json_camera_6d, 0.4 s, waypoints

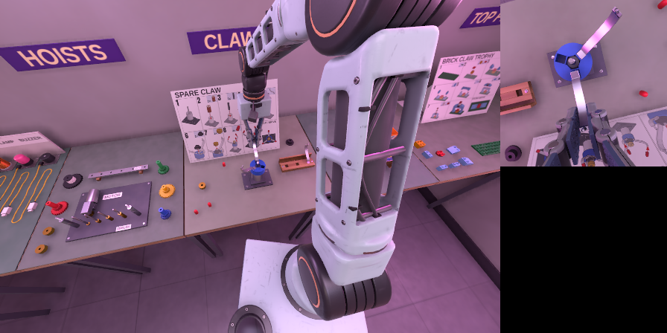R 14 -95 680, 2 64 77, -97 18 -13, 11. Camera 1519, 0 -56 -83
{"arm": {"position": [0.014, -0.095, 0.680], "rotation": [0.223, 0.750, -0.623, -0.975, 0.182, -0.129], "gripper": 0.011}}

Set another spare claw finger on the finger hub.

{"arm": {"position": [0.014, -0.092, 0.684], "rotation": [0.223, 0.765, -0.604, -0.975, 0.186, -0.124], "gripper": 0.000}}
